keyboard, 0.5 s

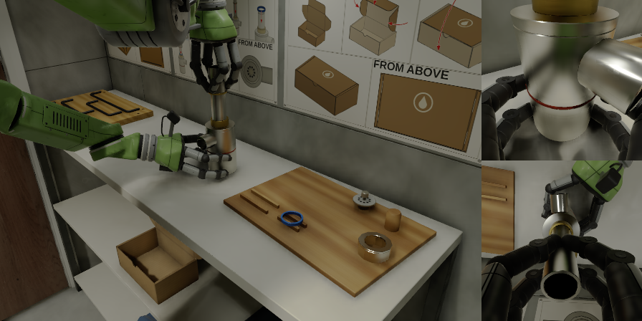R -57 223 801, 2 100 2, -75 0 66, 0, tips 19 -7 145, 18 7 145, -18 10 145, -18 -12 146. L -56 394 802, 95 26 18, 18 1 -98, 56, tips 18 36 146, 18 -36 146, -18 -36 146, -18 38 146. Base. Camera 426, -1 45 89, 100 3 0

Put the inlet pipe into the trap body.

R> d1 f47 s1 L> x15
